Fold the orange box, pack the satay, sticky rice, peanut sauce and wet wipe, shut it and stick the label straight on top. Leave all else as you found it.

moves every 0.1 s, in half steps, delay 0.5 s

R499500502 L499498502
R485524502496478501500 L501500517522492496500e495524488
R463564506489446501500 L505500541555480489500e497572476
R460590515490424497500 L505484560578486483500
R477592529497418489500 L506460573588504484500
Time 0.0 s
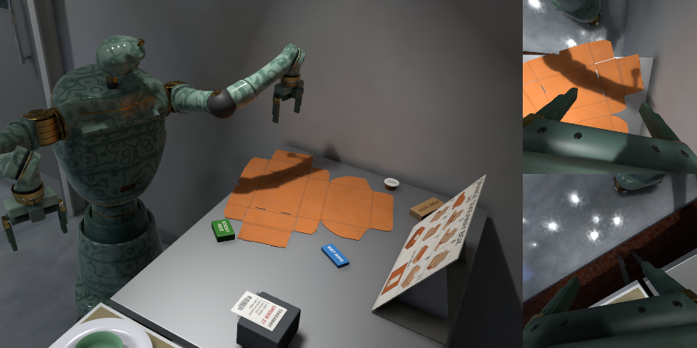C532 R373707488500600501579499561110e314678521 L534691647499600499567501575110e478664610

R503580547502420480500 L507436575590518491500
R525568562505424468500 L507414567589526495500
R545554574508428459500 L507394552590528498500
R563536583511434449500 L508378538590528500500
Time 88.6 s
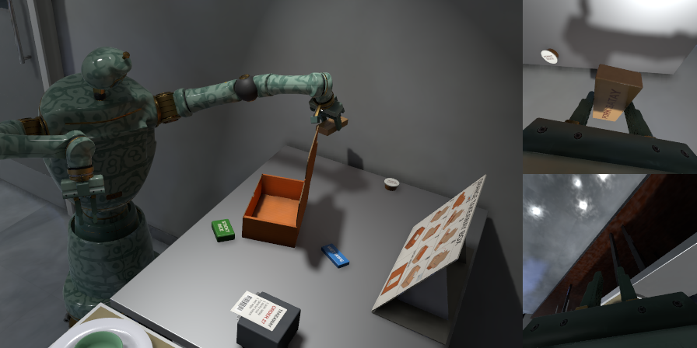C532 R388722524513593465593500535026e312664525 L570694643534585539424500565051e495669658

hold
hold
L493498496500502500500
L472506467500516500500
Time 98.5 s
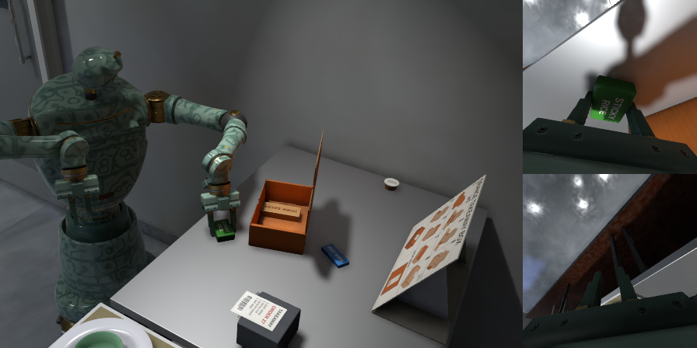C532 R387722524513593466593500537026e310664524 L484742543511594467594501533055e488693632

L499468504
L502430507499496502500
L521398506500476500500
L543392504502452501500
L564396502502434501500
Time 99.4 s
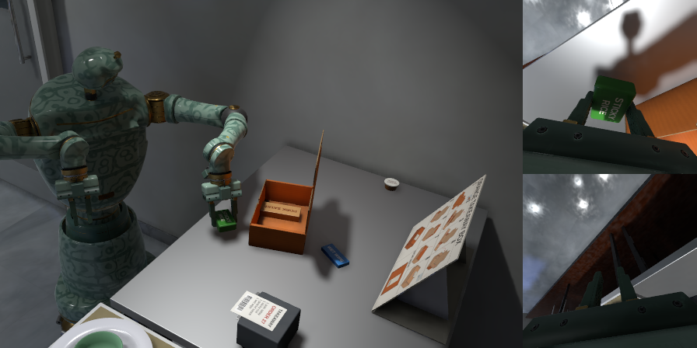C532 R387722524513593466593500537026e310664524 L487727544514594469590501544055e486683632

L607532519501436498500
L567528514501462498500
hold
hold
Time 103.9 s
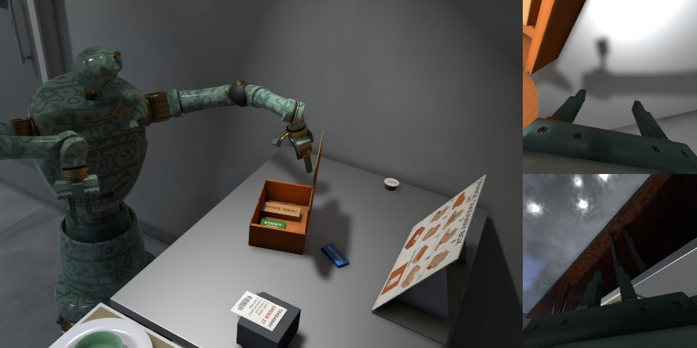C532 R387723524513593466593500537026e310664524 L554723623527596508468501595083e493682673

hold
hold
hold
hold
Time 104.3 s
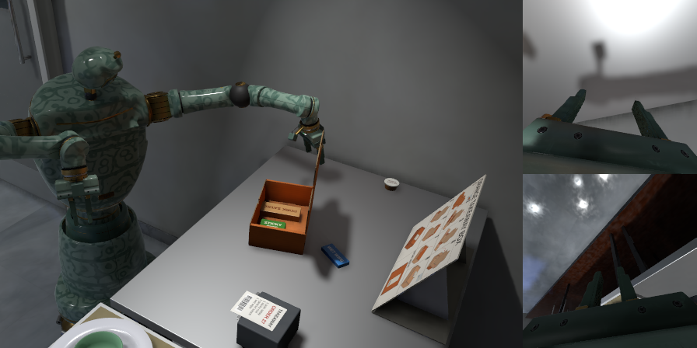C532 R387723524513593466593500537026e310664524 L565726643524596512455500589083e493684676

hold
B502501500
B504502500
B506503500
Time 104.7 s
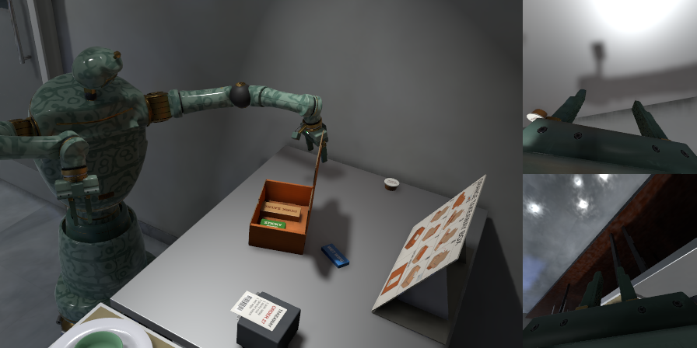C532 R387723524513593466593500537026e310664524 L566726643525596512454501589083e493684676

B508504501
B510506501
B511507500
B513507500
B515508500
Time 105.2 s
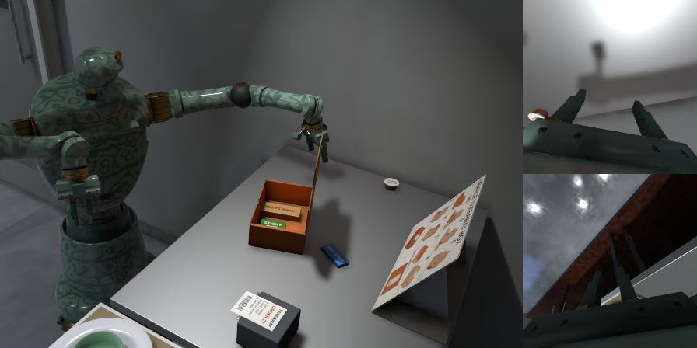C532 R388723523513593466593500537026e311664523 L567726642525596512454501589083e494684676

B516509501
B518510501
B519510501
B520511500
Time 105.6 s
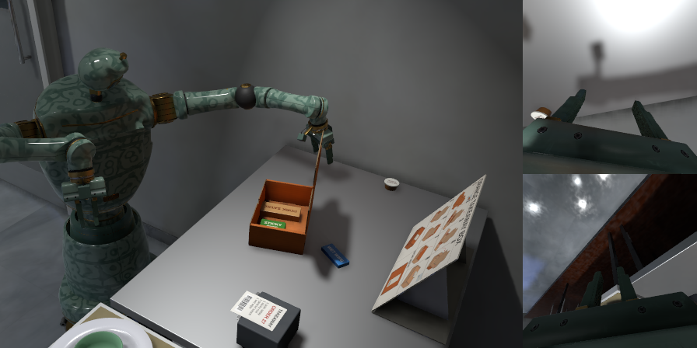C532 R394722521514593466593500537026e316664520 L573726640525596512454501589083e499684673

B521511500
B523512500
B523513501
B524513501
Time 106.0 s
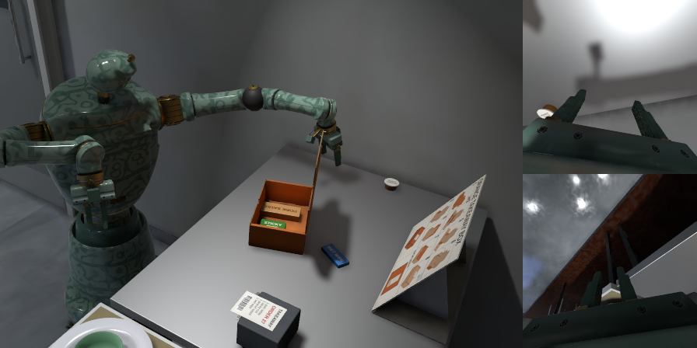C532 R402722517514593466593500537026e324664516 L580726637525596512454501589083e507684670

B524513501
B524513501
B524513501
B524513501
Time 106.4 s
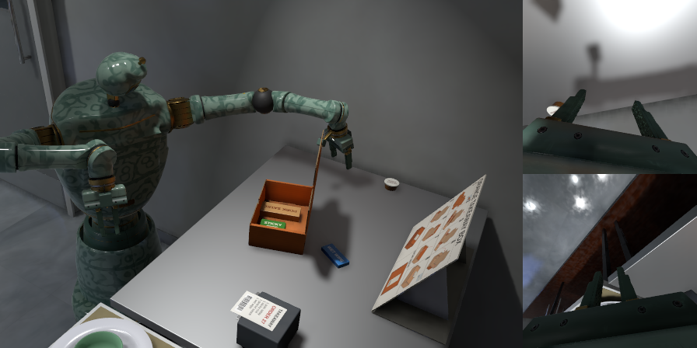C532 R411723512514593466593500537026e334664512 L590726632525596512454501589083e516684665

B524513500
B523513500
B523512501
B522512501
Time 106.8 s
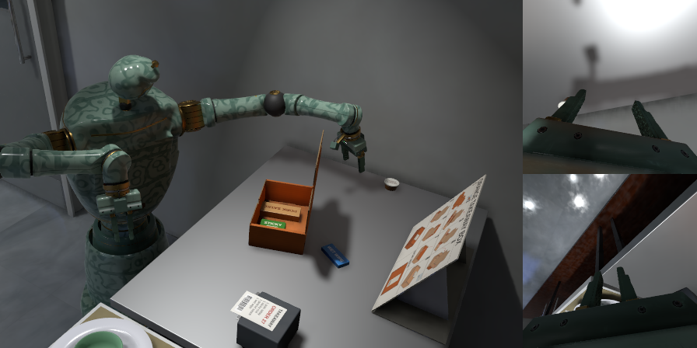C532 R424723507514593466593500538026e345664506 L602726627525596512454501589083e527684660

B521511501
B520511500
B519510500
B518510500
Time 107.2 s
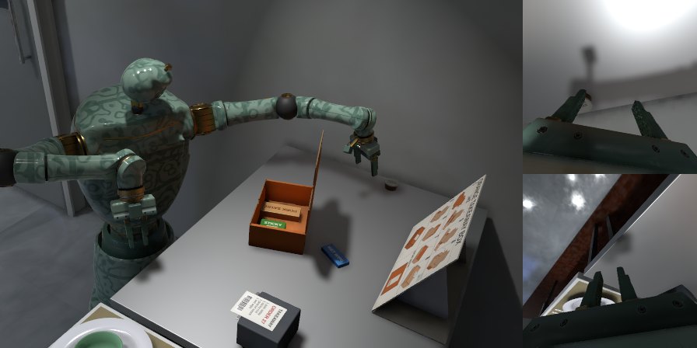C532 R434722502514593466593500538026e356664501 L612726622525596512453501588083e537684655

B516509501
B514508501
B513507501
B511506500
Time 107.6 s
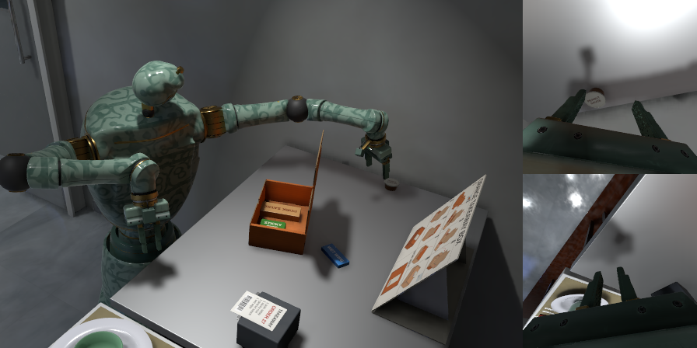C532 R442723498514593466593500538026e365664497 L619726619525596512453501588083e546684651

B509505500
B507504500
B506503500
hold
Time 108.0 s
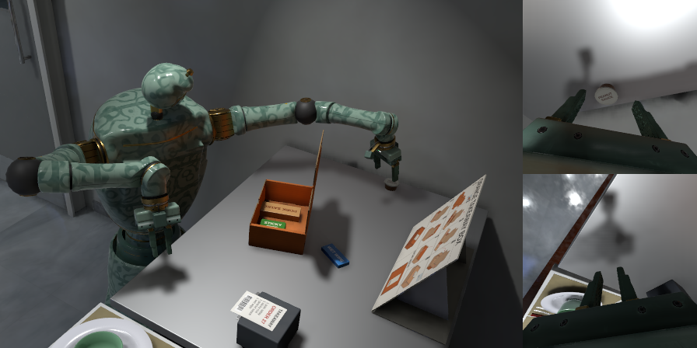C532 R449723495514593466592500538026e372664493 L627726616525596512453501588083e552684648

hold
hold
hold
hold
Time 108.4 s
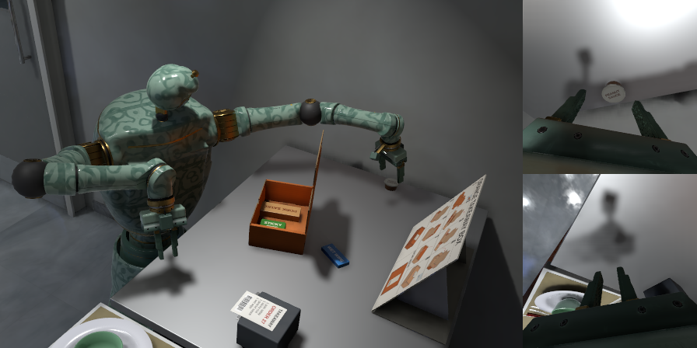C532 R452723493514593466592500538026e375664492 L629726614525596512453501588083e556684647

L504508522500494500500
L506514542501490502500
L507510533501492502500
hold
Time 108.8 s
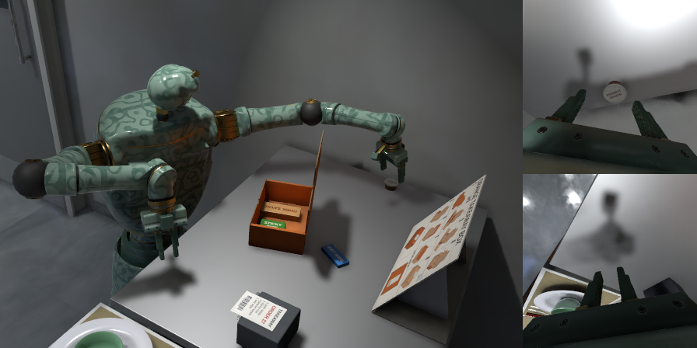C532 R452723493514593466592500538026e375664492 L630726614525596512453501588083e556684647

hold
L498498501
hold
L499504502
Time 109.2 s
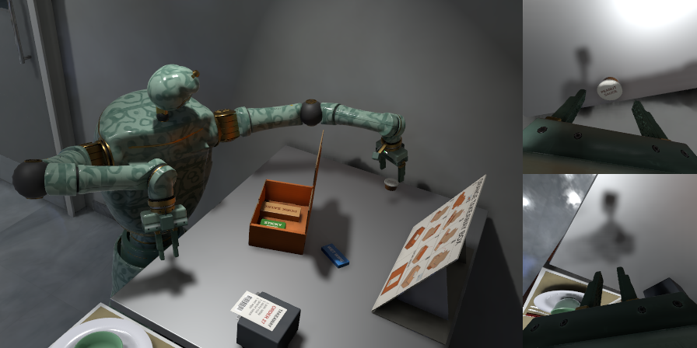C532 R452722493514593466592500538026e375664492 L631729620523596514449500586083e556685648

L506520500
L511538499
L511544499
L508538500
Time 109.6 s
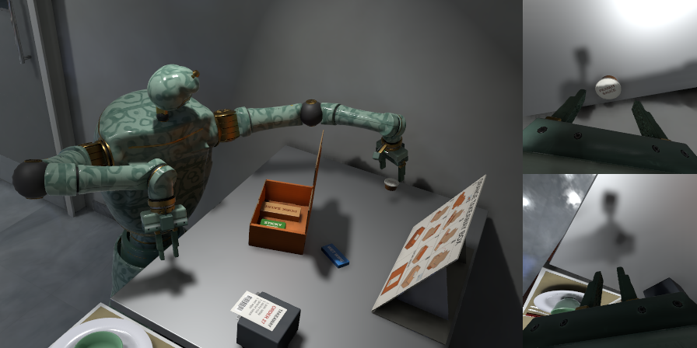C532 R452723493514593466592500538026e375664492 L631729620523596514449500586083e556685648

L506532502
L505528504
L503516503
hold
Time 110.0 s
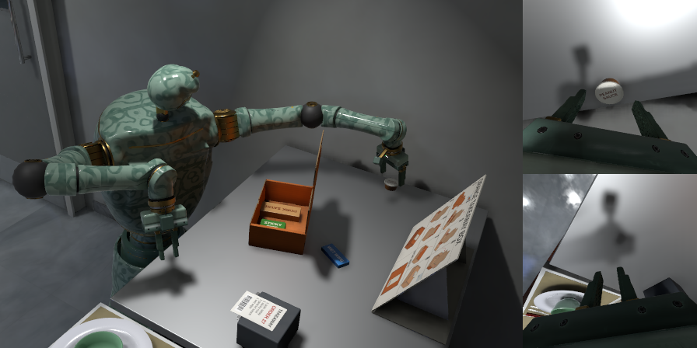C532 R452723493514593466592500538026e375664492 L633737620523596514449499586083e556688646

hold
L498498499498500499496
hold
L500498500500500500496
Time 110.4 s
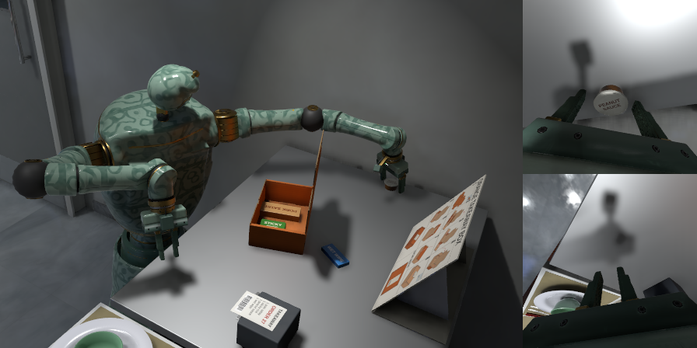C532 R452723493514593466592500538026e375664492 L634742620523596514449499586083e557690645

hold
L498498501500500500496
hold
L499498502500500500496
hold
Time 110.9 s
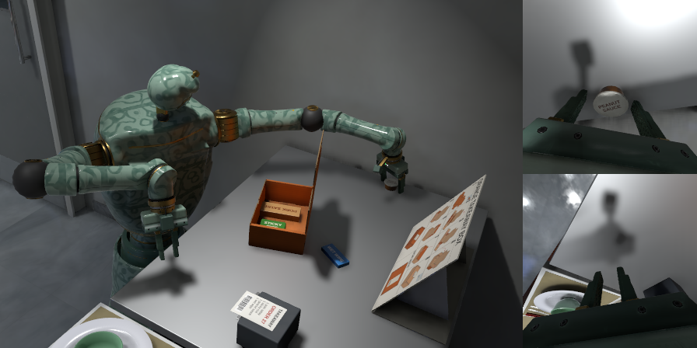C532 R452723493514593466592500538026e375664492 L634742620523596514449500586075e557690645

L498500499500500500496
hold
L499498502500500500496
L500498500
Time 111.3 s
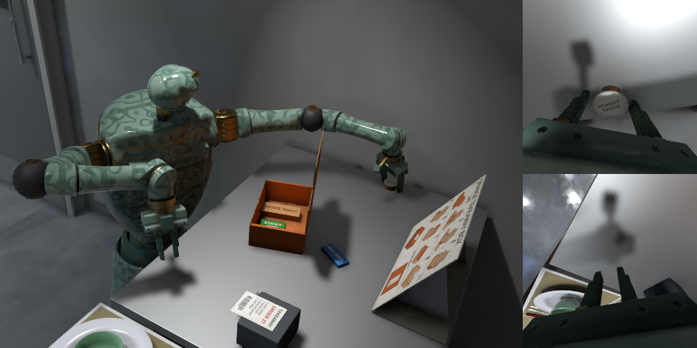C532 R452723493514593466592500538026e375664492 L634741620523596514449500586067e557690645

L500498500500500500496
hold
L500498500500500500496
hold
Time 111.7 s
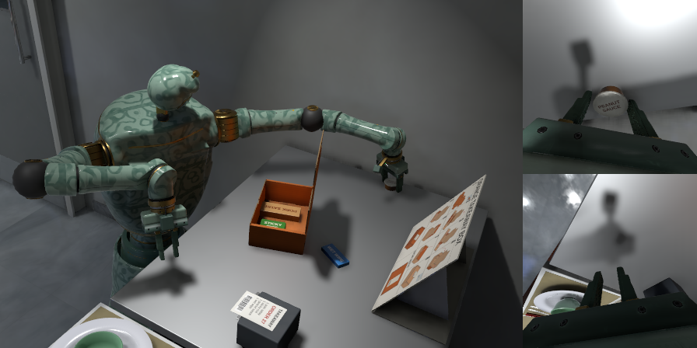C532 R452723493514593466592500538026e375664492 L634741620523596514449500586059e557690645

L498500501500500500496
hold
L499498502500500500496
hold
